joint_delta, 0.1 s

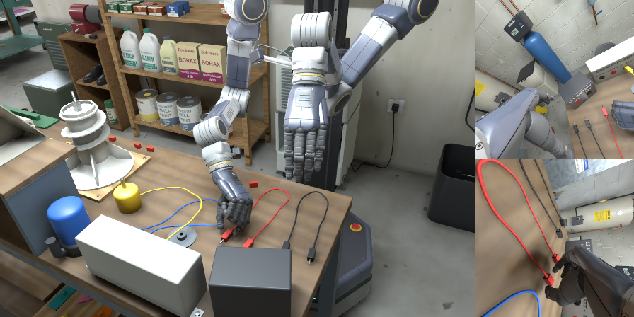R joints 57 12 -58 92 36 -57 -85, 530 -184 24, 53 -21 -82, 36 93 -1, 17, tips 15 25 124, 15 70 125, 6 43 74, -10 40 66, -21 39 60. L joints -51 52 26 88 -37 -98 10, 532 -27 251, 0 0 -100, -100 0 0, 96, tips 15 12 123, 21 -106 124, 4 -106 125, -13 -107 122, -28 -104 102. Torso joints 595. Base. Camera 1137 28 675, -79 -23 -57, -23 97 -7

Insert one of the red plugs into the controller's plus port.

R517508477484515515493495t500504500i500495500m500500500r500500500l500500500 L500500500500500499500500
